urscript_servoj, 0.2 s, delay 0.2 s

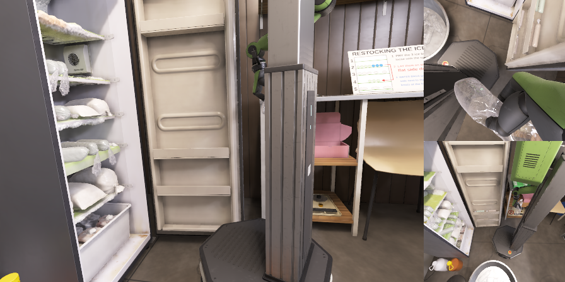R joints -48 1 116 -81 0, 4 -162 868, -77 -2 -64, 64 0 -77, 0, tips 16 34 124, 18 50 125, 5 46 125, -12 51 122. Torso joints 913. Base. Camera -295 796 882, 53 -82 -19, -84 -54 -5
servoj([-0.8448, 0.0152, 2.0246, -1.4092, -0.0037])
rq_move(255)
set_thumb([0.016, 0.034, 0.124])
set_index([0.018, 0.050, 0.125])
set_middle([0.005, 0.046, 0.125])
set_ring([-0.012, 0.051, 0.122])
set_torso([0.913])
set_base([0.000, 0.000, 0.0000])

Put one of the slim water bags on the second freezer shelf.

servoj([-0.8439, 0.0171, 2.0280, -1.4128, -0.0023])
set_thumb([0.017, 0.054, 0.116])
set_index([0.019, 0.036, 0.119])
set_middle([0.004, 0.041, 0.122])
set_ring([-0.013, 0.048, 0.121])
set_base([0.005, 0.000, 0.2112])
